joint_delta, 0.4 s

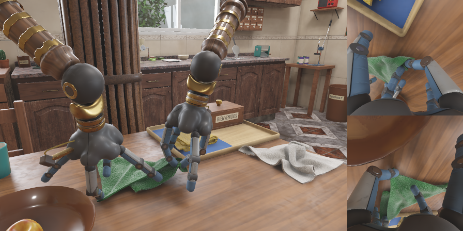R joints 35 59 -122 64 85 -56 -115, 595 -200 28, -21 10 -97, -86 46 23, 55, tips 0 -37 179, 145 0 158, 0 37 179, -146 0 158. L joints 21 57 -114 63 81 -48 -58, 633 10 47, -7 -24 -97, 26 93 -25, 5, tips 0 12 175, 116 0 177, 1 -13 175, -116 0 177. Torso joints 609. Base. Camera 1167 -306 389, -83 47 -30, 49 87 0

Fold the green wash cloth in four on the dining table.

R514513466559419544591505t500495501i500500500m500500500r500500500 L500500500500500500500495t500496498i500501500m499509495r499500500 B500500500
